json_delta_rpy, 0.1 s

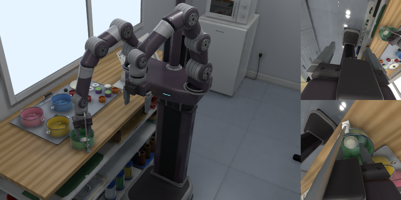R 417 -268 67, 0 0 -100, 81 -59 0, 52. L 410 57 387, 0 0 -100, 0 -100 0, 94. Base. Camera 1352 652 1174, -72 -41 -56, -51 86 4

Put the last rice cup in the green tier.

{"right": {"position": {"x": -13.9, "y": -4.0, "z": 5.8}}}
